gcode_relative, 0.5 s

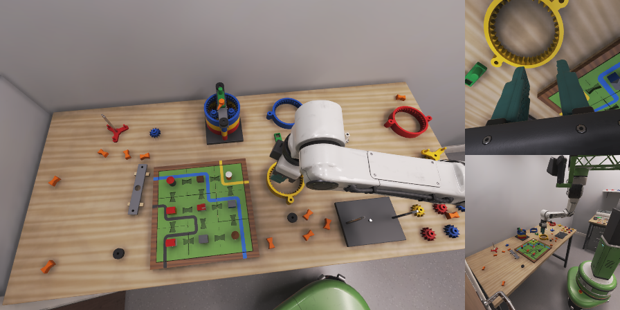R 617 -46 96, 8 6 -99, -57 82 0, 34. Base. Head -30 65. Camera 495 165 646, 37 -21 -91, -50 -87 0

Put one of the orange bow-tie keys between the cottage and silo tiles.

G91 G1 X-6.4 Y-121.0 Z0.6 A1.8 B-2.9 C-17.3 S34.0
